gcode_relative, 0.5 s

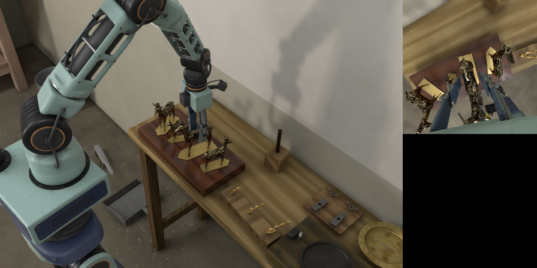R 480 -45 134, 2 -1 -100, -29 -96 0, 54. Base. Camera -243 -759 1081, 52 50 -69, 69 -72 0

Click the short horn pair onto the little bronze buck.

G91 G1 X-13.4 Y-50.3 Z39.8 A1.3 B-0.1 C0.5 S29.8
